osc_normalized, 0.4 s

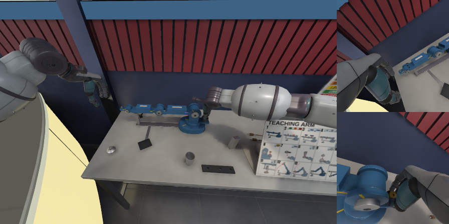R 799 -224 968, 3 1 -100, 92 -39 3, 20, tips 21 37 153, 30 78 154, 6 77 154. L 659 379 1174, 0 -1 -100, -100 0 0, 59, tips 22 -18 153, 30 -97 155, 6 -97 155. Base. Head 3 39. Camera 187 4 1480, 78 4 -63, 5 -100 0

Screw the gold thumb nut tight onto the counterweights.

[-0.004, -0.006, -0.010, -0.018, -0.003, 0.452, 0.62, -0.014, -0.079, 0.018, 0.004, 0.058, 0.017, -0.004, 0.039, 0.010, 0.000, 0.000, 0.000, 0.000, 0.000, 0.000, 0.02, 0.000, 0.000, 0.000, 0.000, 0.000, 0.000, 0.000, 0.000, 0.000, 0.000, 0.000, 0.000, 0.000, 0.000]
